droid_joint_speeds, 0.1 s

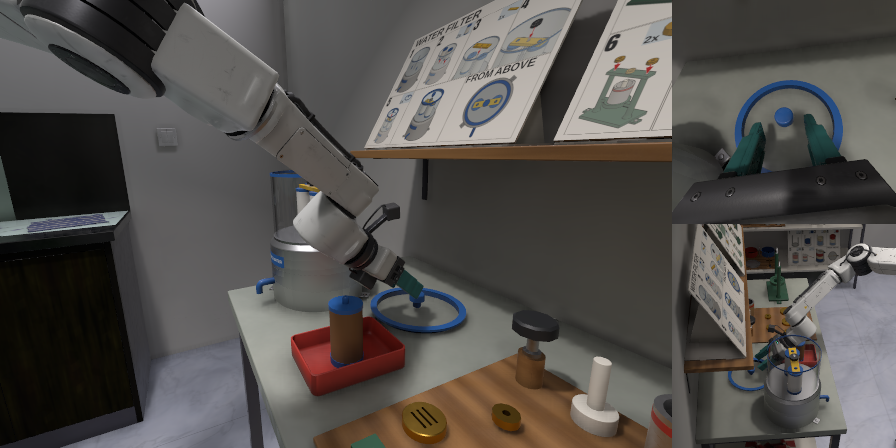R joints 60 75 -118 77 -155 21 69, 942 -194 68, 77 0 -64, 0 -100 0, 51. Torso joints 519. Camera 522 -630 321, 52 83 -22, 84 -53 -3

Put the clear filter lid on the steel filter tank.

[-0.26, -0.17, 0.05, -0.60, 0.28, -0.28, -0.33, 0.48, 0.004]
